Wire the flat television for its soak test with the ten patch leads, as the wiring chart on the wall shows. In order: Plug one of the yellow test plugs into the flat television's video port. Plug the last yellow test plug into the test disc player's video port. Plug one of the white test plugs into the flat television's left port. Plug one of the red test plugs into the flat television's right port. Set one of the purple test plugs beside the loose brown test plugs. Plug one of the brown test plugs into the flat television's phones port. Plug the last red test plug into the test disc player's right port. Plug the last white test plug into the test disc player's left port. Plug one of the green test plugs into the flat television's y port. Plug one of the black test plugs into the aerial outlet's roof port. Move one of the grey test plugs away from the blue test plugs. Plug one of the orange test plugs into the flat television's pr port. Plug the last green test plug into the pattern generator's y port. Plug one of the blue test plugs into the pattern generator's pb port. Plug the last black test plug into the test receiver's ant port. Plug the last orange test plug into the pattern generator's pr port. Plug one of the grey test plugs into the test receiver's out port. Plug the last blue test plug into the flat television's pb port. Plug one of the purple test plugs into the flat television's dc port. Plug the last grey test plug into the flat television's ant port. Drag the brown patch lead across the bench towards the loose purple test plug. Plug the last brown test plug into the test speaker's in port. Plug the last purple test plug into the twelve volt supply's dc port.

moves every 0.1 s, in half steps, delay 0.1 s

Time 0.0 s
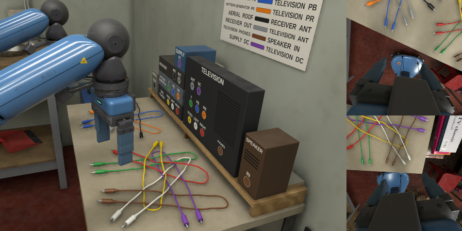C525 R474585380500600500560500420094e407551343 L417585465500600500560500420094e348549431

hold
B501500499
B505501497
B510501494
B514502492
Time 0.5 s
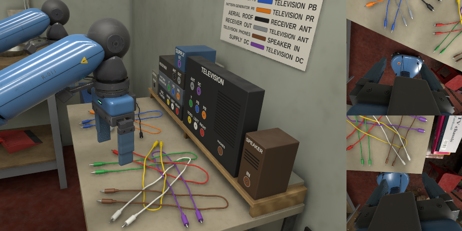C525 R474585380500600500560500420094e408551344 L418585465500600500560500420094e349549431

B518502489
B522503486
B526503484
B529503483
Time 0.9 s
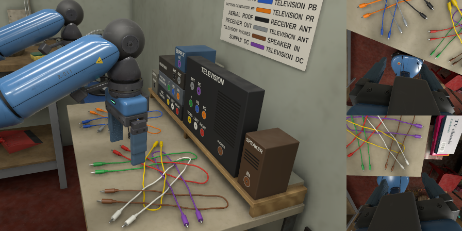C525 R482585381500600500557500418094e413551347 L429585468500600500557500418094e357549436

B531503481
B532504479
B534504479
B535504479
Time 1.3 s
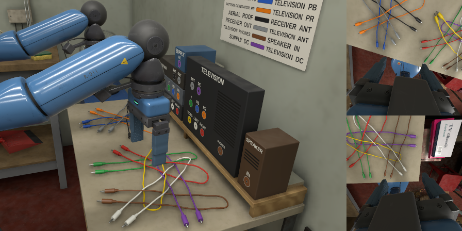C525 R493585382500600500552500414094e422551351 L445585471500600500552500414094e371549444

B534504478
R500500500 B534504479
B533503480
B530503481
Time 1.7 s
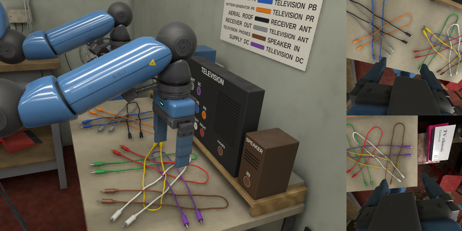C525 R505585382500600500546500411094e432551356 L464585475500600500546500411094e388549452

B527503483
B525503485
B522503486
B517503489
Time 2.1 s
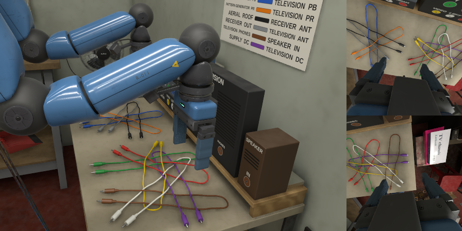C525 R515585381500600500541500409094e441551359 L479585476500600500541500409094e402549457

B513502492
B508501495
B504500498
hold
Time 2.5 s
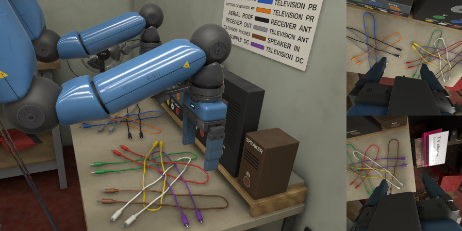C525 R519585381500600500539500408094e445551360 L485585476500600500539500408094e409549459

hold
L498498499
hold
hold
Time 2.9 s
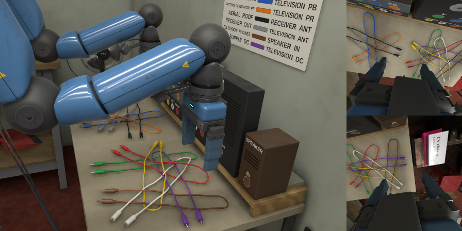C525 R519585380500600500539500408094e446551360 L484585476500600500539500408094e409549459

hold
hold
hold
R493508523501490498460 L476498491501500496460
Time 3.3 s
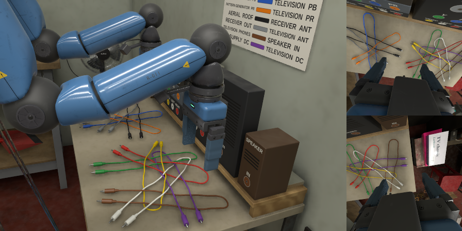C525 R519585380500600500539500408094e446551360 L484585476500600500539500408094e409549459

R485518550502480494460 L452500479504500491460
R478526573505470491460 L432500472505500487460
R473532586505464491460 L416498468506500483500
R473534592505462491460 L407500462508500484500
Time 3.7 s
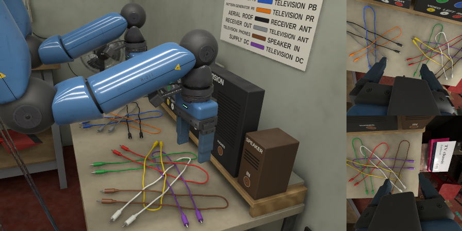C525 R516590393504600503555500416068e442552362 L473585471508600503539500408090e398553456

R472536594508460490466 L410500461508500484460
R472536594510460491500 L412500462506500483460
R474536595511462494500 L412500462506500483473
R473536597511462494500 L411500464506502483500
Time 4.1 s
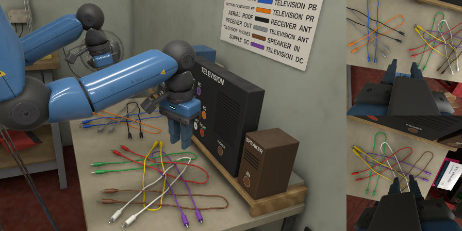C525 R510598413509599510577500436027e438553365 L453585463521597509540500408032e370556451

R472536596511460494500 L411500464506502483500
R472534596511460494500 L409500463506500483500
R471534596510462495500 L413498464506500485500
R471534598512462496500 L432498472505500487500
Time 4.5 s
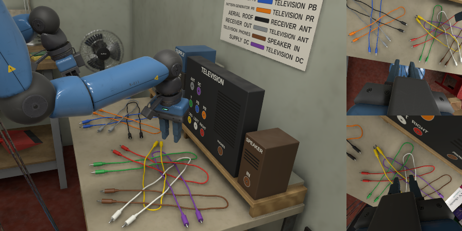C525 R504606435508598520593500462027e438552370 L433584454533593515539500408027e340549455

R471536598514460497500 L454500480504500491500
R471536596513460499500 L476500489
R474534591511462500500
R478526573509470499500 L501500498500500500500
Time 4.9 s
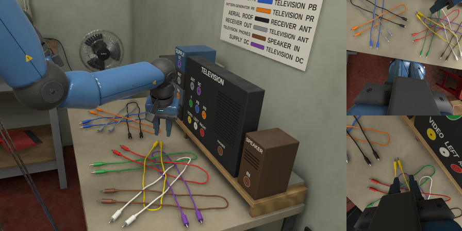C525 R497614456502595530600500491027e441549378 L424584451539591517539500408027e328542470

R484516552509478499500
R492506527
hold
R500500500 L500500500
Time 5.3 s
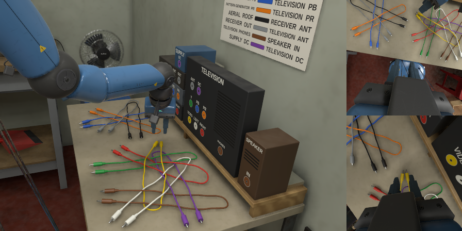C525 R494617465499594534600500504027e444545386 L424584451539591517539500408027e328541470

R500500500500500500500
hold
hold
hold
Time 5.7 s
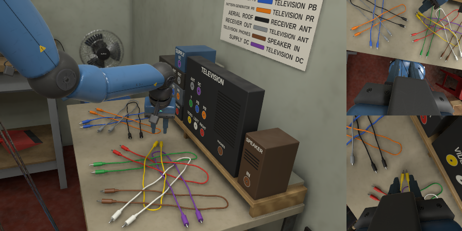C525 R494617465499594534600500504027e444545386 L424584451539591517539500408027e328541470

R504518489513500501489
R509540476525500501500
R512552470530500501500
R511550476528500500500
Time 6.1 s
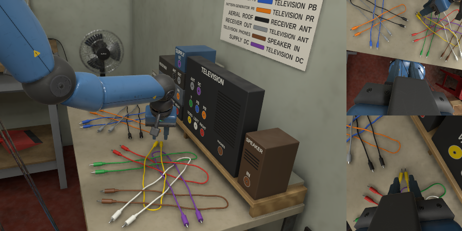C525 R495623462498589545600500505026e444547382 L424584451539591517539500408027e328542470

R507538494517502500500
R501520513
R499508525
R496502526
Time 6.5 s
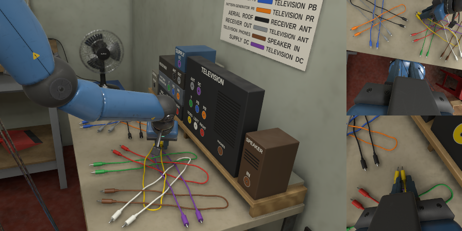C525 R496630462498584554600500504016e445547380 L425584450539591517539500408027e328541470

R498500516
R499500504
hold
hold
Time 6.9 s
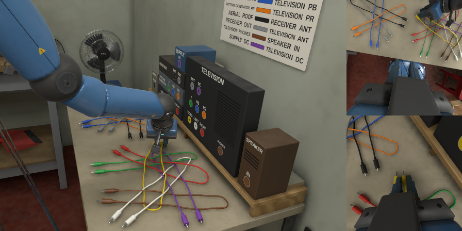C525 R496630465498584554600500504016e446546383 L424584451539591517539500408027e328542470

hold
hold
hold
hold
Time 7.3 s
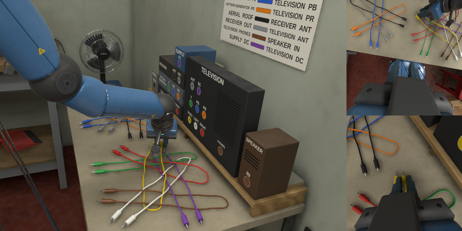C525 R496630465498584554600500504016e446546383 L424584451539591517539500408027e328542470

hold
hold
hold
hold
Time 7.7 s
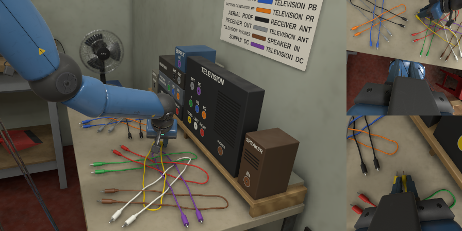C525 R496630465498584554600500504016e446546383 L424584451539591517539500408027e328542470

hold
hold
hold
hold
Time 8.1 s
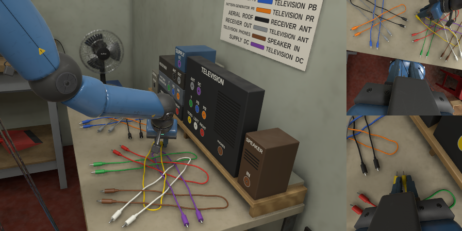C525 R496630465498584554600500504016e446546383 L424584451539591517539500408027e328542470

hold
hold
hold
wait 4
R500500500502502501500
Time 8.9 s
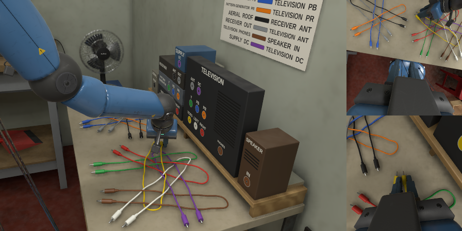C525 R496630465498584554600500504016e446546383 L424584451539591517539500408027e328542470

hold
R500500500500500500484
hold
hold
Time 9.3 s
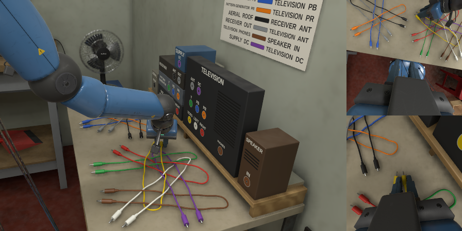C525 R496630465498584555600500503016e446546382 L424584451539591517539500408027e328542470

hold
hold
hold
R500496500498500499500
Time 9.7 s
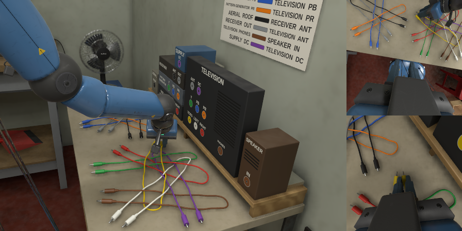C525 R496630465498584555600500503010e446546383 L424584451539591517539500408027e328542470

R497476501489502500500
R496454500478506500500
R497440497480522501500
R500436496489542502500
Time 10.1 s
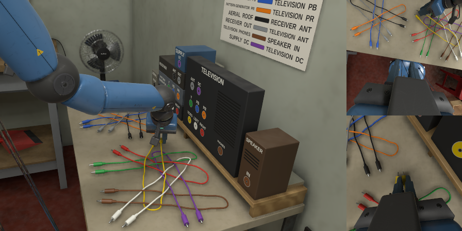C525 R496625465499588548600500501010e445546383 L425584451539591517539500408027e328542470

R505446493500554500500
R512458492510562497500
R513466490513564494500
R513466488514564492500
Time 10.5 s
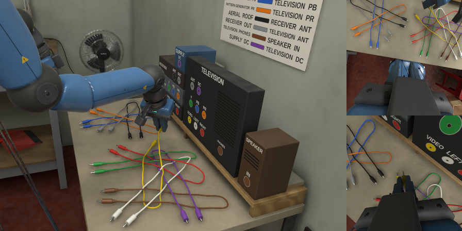C525 R497613464517589543593500463010e437550377 L424584451539591517539500408027e328542470

R513466488512564490500
R515468489511564489500
R523472490511564487500
R533476493509560488500
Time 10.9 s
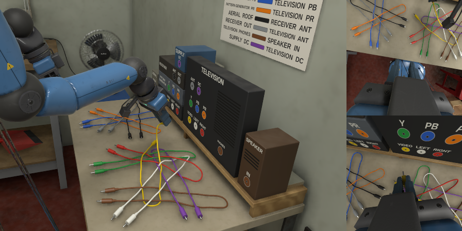C525 R500606461543583536565500424010e431553373 L424584451539591517539500408027e328542470

R541490505505538493500
R542504512501516496500
R529506509
hold
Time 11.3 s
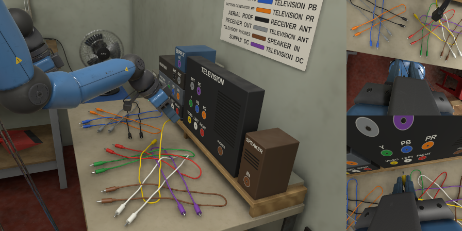C525 R508604462557578525540500408010e433551379 L424584451539591517539500408027e328542470

hold
hold
hold
R500510517500502500500
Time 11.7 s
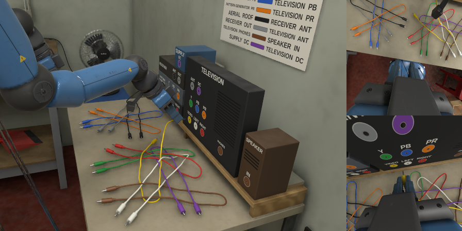C525 R509604462557578525539500408010e434550380 L424584451539591517539500408027e328542470

R503520531
R505522538501500498500
R507520537501500498500
R511512528
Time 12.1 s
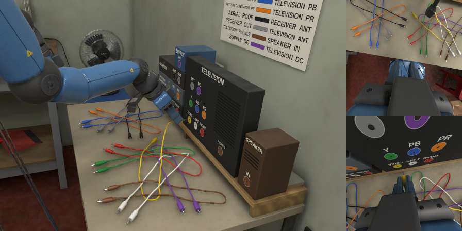C525 R510608467558578524539500408010e436548385 L424584451539591517539500408027e328542470

R516504515
R518500509
R521498508
R519500507
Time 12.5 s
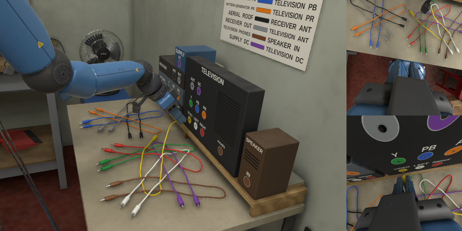C525 R513609472558577524538500408010e439544391 L424584451539591517539500408027e328542470

R522496510501500496500
R524496511
R527494513
R525494512503500497500
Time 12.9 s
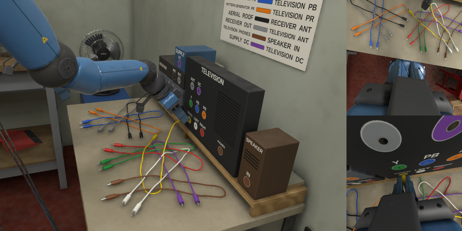C525 R516610473558578524538499408010e442542394 L424584450539591517539500408027e328542469

R519494507
R511496504503500497500
R504496501
R502496501
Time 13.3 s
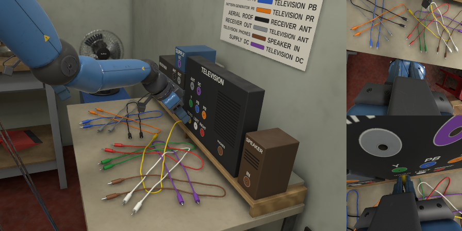C525 R517610473557578524538500408010e443542394 L424584450539591517539500408027e328542469

R502496501
hold
hold
hold
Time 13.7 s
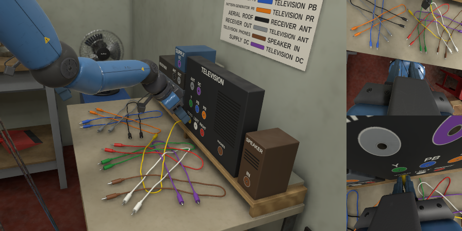C525 R517610473558578524538500408010e442542394 L425584451539591517539500408027e328542470

hold
R502496501501500498511
hold
hold
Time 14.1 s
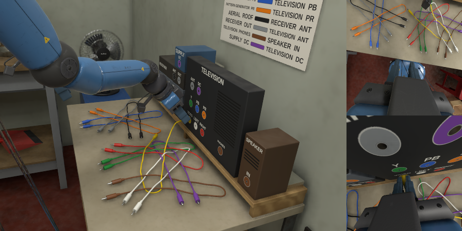C525 R517610473558578524538500408010e442542393 L424584451539591517539500408027e328542470

hold
hold
hold
R491492496
R478476491
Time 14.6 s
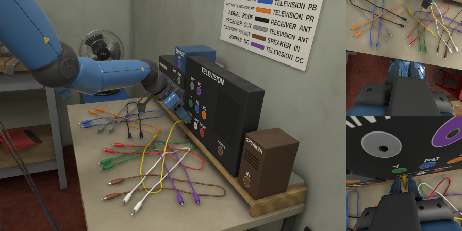C525 R517609473559577525538500408021e442542393 L424584451539591517539500408027e328541470

R459464478500504500505
R440462462499510502500
R439476442499526504500
R457496423498548506500
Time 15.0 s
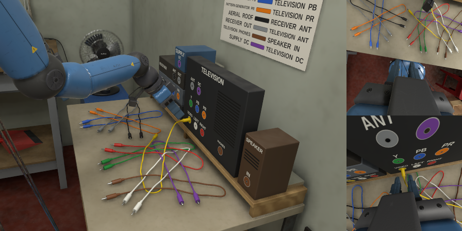C525 R508603469559578523535501406021e435548386 L425584451539591517539500408027e328542470

R472512412497562507500
R474518411498566510500
R474518413500568511500
R472518412501568509500
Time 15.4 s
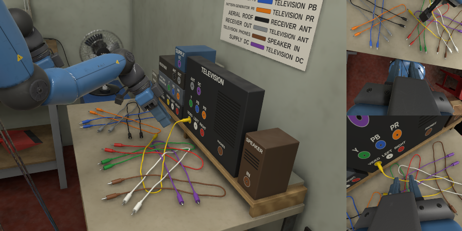C525 R500603451558581497494501400026e431551381 L424584451539591517539500408027e328542469

R471516409501568509500
R470516411503568510500
R468516415503568508500
R468518415504566506500
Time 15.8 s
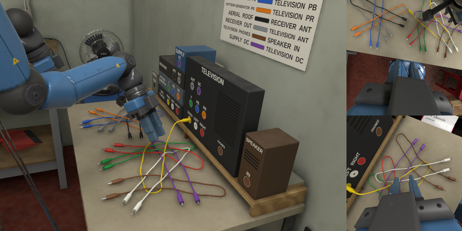C525 R494607432544585472446501416026e430552377 L424584451539591517539500408027e328542470

R468516417506566507500
R468516417506566507500
R469516419507566505500
R466516421507566503500
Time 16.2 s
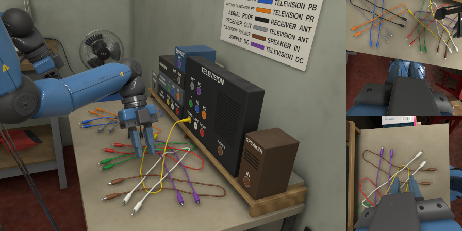C525 R487611413522589459412500452026e429554371 L424584451539591517539500408027e328541470

R466516421509566504500
R467516423510566502500
R469514426508566501500
R470514426507564498500
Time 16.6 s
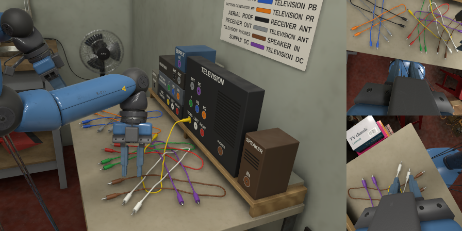C525 R479614396500592461400500501026e425555361 L424584451539591517539500408027e328541470

R475514437505556498500
R480510452505542498500
R488504470503526499500
R494502487500512500500
